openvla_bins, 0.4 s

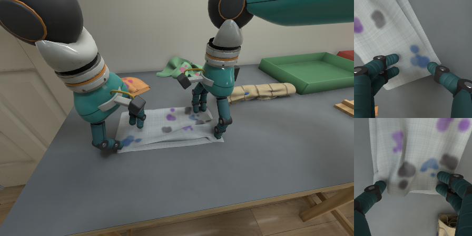R 79 1 376, -1 73 68, -32 -65 69, 81, tips 0 -53 145, 12 46 147, -12 45 147. L -113 32 330, 10 60 80, -44 74 -50, 45, tips 0 32 145, 12 -30 147, -12 -30 146. Base. Head -8 42. Camera 270, 0 -74 -67

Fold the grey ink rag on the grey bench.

128 125 126 128 128 128 153 128 132 128 128 126 128 128 126 128 128 125 125 128 128 128 102 128 128 128 128 128 128 128 128 128 128 128 128 128 128
